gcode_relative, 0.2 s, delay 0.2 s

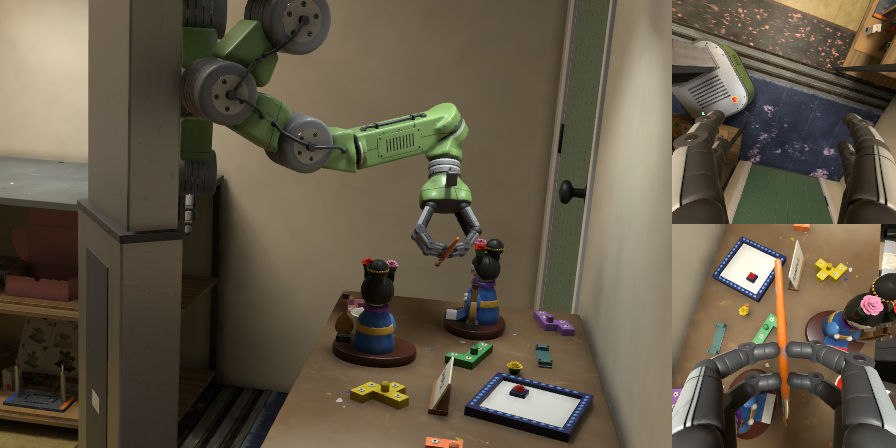R 374 -328 968, -23 -46 -86, -89 46 -1, 4, tips 18 -11 129, 18 10 129, -18 10 129, -18 -10 129. L 173 459 860, 0 0 -100, 42 91 0, 126, tips 18 74 147, 18 -74 147, -18 -74 147, -18 74 147. Base. Camera -588 -1533 1385, 50 83 -23, 86 -50 6

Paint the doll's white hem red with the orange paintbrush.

T1 G91 G1 X-15.4 Y16.0 Z-11.8 A-2.4 B0.8 C16.2 S0.0
